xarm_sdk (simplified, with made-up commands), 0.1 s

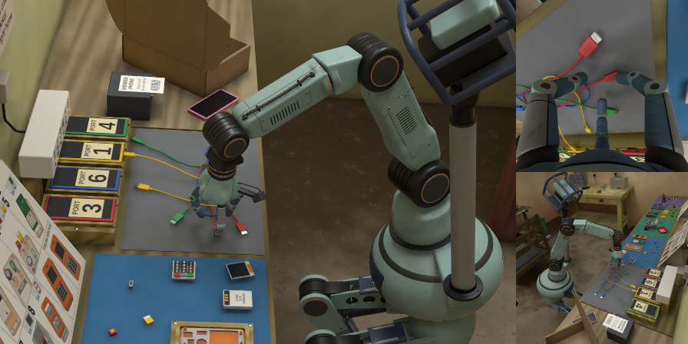R 473 148 31, 2 -15 -99, 81 59 -8, 49, tips 0 -33 146, 28 16 147, -28 16 147. Base. Camera 556 1529 1227, -9 -79 -61, -99 5 9
arm.set_servo_cartesian([472.6, 148.0, 31.2, -175.5, 7.5, 126.6])
arm.set_gripper_position(291)
arm.move_thumb(0.0, -32.5, 146.4)
arm.move_index(27.9, 16.0, 146.8)
arm.move_middle(-27.9, 16.4, 146.8)
base.move(0.0, 0.0, 0.0)

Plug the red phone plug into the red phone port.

arm.set_servo_cartesian([474.0, 146.6, 25.3, -176.0, 7.2, 127.7])
arm.move_thumb(0.0, -32.6, 146.4)
arm.move_index(28.2, 16.4, 146.8)
arm.move_middle(-27.6, 16.5, 146.7)
base.move(-0.2, -0.1, 0.0)
